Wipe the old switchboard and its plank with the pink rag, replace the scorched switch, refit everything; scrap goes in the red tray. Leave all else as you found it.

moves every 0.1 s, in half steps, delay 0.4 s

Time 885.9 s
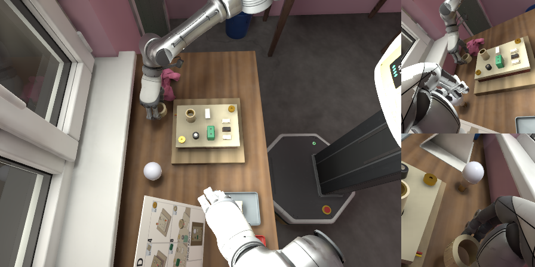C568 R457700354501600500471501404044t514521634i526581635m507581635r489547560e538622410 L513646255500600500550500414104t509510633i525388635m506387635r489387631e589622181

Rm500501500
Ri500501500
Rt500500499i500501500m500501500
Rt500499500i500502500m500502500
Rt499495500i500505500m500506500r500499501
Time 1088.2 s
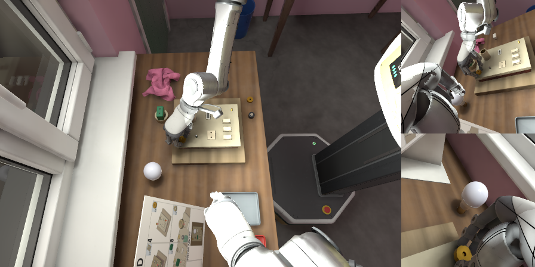C568 R480696324501600500418501443016t516534634i526567636m507565635r489545562e531597407 L513645255500600500551500414074t509510633i516388634m506453580r489457571e581543189

R503496497502610501500t502517495i497490497
R503496497502606501500t501514496i498492497m500496498e506540400
R503498497502570501500t500505499i499497499m501499500
R502496499502530501500t500499500i501500500m501500500
R502494499m501500500
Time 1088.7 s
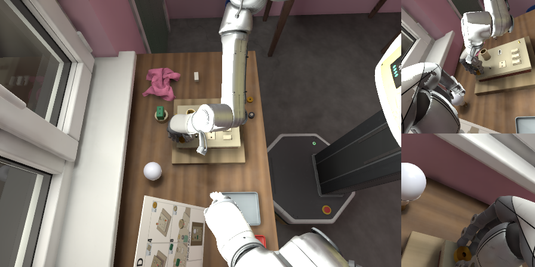C568 R480696324500600499409501542016t516533634i527566636m507565635r489547560e530609391 L513645255500600500551500414074t509510633i516388634m506453580r489457571e581542190

R502494499500498500500t500499500i500501500m500500499
R502494499500466500500t500499500m500501500
R500496500500428500500t500497500i499502500m500502500e493472554
R502496501500408500500t499494500i499507500m500507500r500499503
R503496503500406500500i499507499m500509499r500498506e496464574
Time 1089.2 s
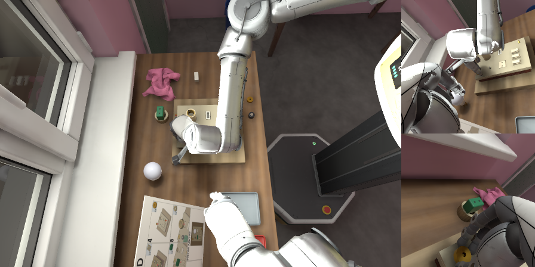C568 R480696324500600500443500582019t515532634i527568636m507566635r489547560e531615378 L513645255500600500551500414074t509510633i516388634m506453580r489457571e581542190

R504500505500404500500m499507500r500497507
R503498503498404499500m499502500r500498507e504466570
R503498503498404499500r500499505
R502498506498404499500m500499500e507470552
R500500506498404499500r500500502
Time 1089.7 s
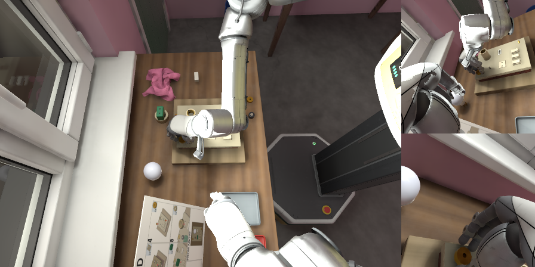C568 R480696323500600501406499534030t515527634i526574636m507573635r489546563e530608392 L513645255500600500551500414074t509510633i516388634m506453580r489457571e581543190

R499498504498404499500e496456507
R501500502498406499500
R499498502498406499500t500502500i500499500m500499500
R499498502497406497500t501505500i500496500m500496500
R496494501497410497500t501508500i500492500m500492500e486484410
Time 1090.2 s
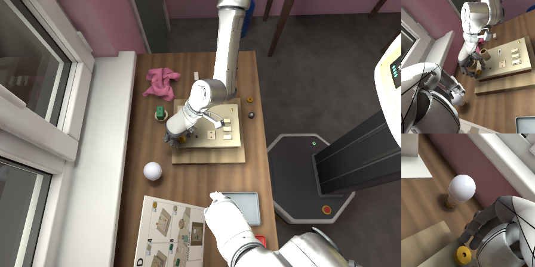C568 R480696324499600502415501447034t514526634i526576635m507576635r489544571e531598407 L513645255500600500551500414074t509510633i516388634m506453580r489457571e581542189

R499494502499440498500t502510500i500490500m500490500 Le493500504
Rt500501500i499500500m500499500
Rt500505498i499498499m500499499r500500499
Rt501512496i498495498m500497498r500500497
Rt501516495i499492498m500493497
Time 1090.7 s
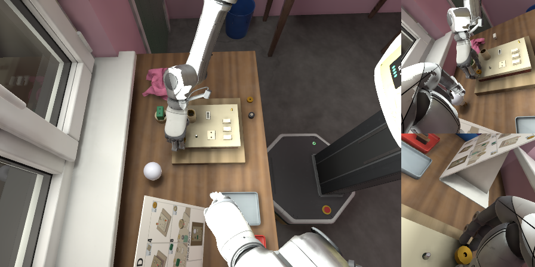C568 R480696324499600500492500400023t515531634i526571635m507570635r489543571e527587391 L513646255500600500551500414074t509510633i516388634m506453580r489457571e581543190

R502498499500500500500t501513496r500500497
Rt501514496i499491498m500493498r500500497
R502496501t501514496i499492498r500500497
Rt501514496r500500497
R502498501500510500500t501514496r500501497
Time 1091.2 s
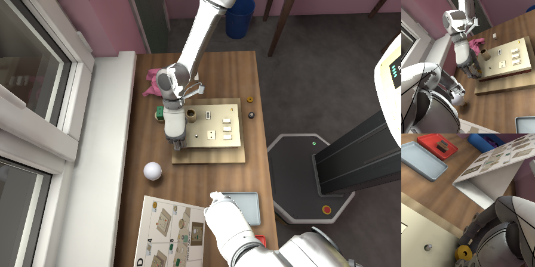C568 R480696324500600500496500400017t516535633i525570635m507568634r489544569e527587390 L513645255500600500551500414074t509510633i516388634m506453580r489457571e581542190

R502498499498550501500t501514496r500501497
R504500501498590501500t501515496r500501497
R506500500500608500500t501514495i499495498m500497498
R506498500501612502500t501516495i499494498r500501498e520574561
R506498500501610502500t501516495m500496498
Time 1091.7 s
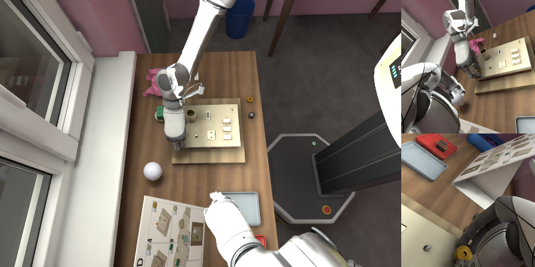C568 R480696324500600501494501400017t516535634i526569635m507567635r489544564e527586391 L513645255500600500551500414074t509510633i516388634m506453580r489457571e581542190

R503498497499610502500t501514496i499492498r500501499e503562482
R503498495499612502500t501514496r500501499
R503498495501612502500t501515495m499495498e494546429
R503498497502610501500t501516495i499494498
R501498496502610501500t501516495e497540403
